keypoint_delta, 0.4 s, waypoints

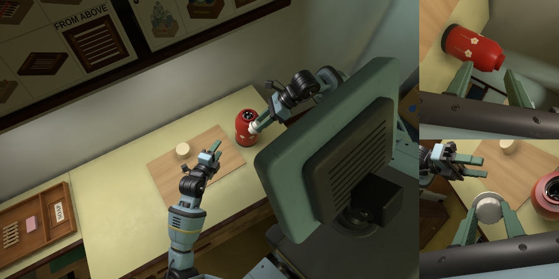R 104 754 465, -67 70 -23, 4 35 94, 38. L -55 851 422, 43 32 85, 3 -94 34, 50. Base. Camera 1853, -9 87 48, 99 10 0

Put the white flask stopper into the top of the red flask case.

R447487541583569533582543519 L470515504516497508421553496
